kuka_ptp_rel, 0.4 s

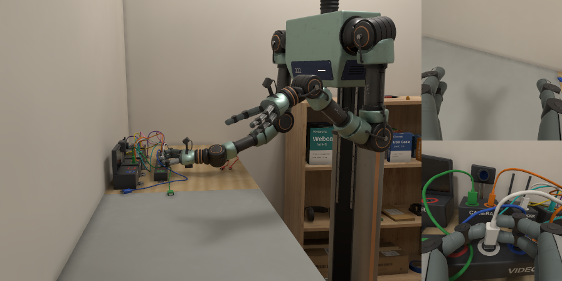R joints -2 1 74 67 32 19, 587 -361 865, 87 -48 -5, -47 -86 20, 7, tips 0 -13 129, 12 10 130, -12 11 130. L joints -9 -1 136 0 -62 89, 531 237 1071, 91 0 -41, 0 -100 0, 126, tips 0 75 145, 12 -74 147, -12 -74 147. Torso joints 772. Base. Camera 1088 1255 1228, -41 -90 -17, -91 41 -1

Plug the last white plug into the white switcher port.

R: PTP_REL {A1 0.10, A2 -0.12, A3 -0.57, A4 -0.80, A5 0.22, A6 0.80}
R: GRIP(0.0)
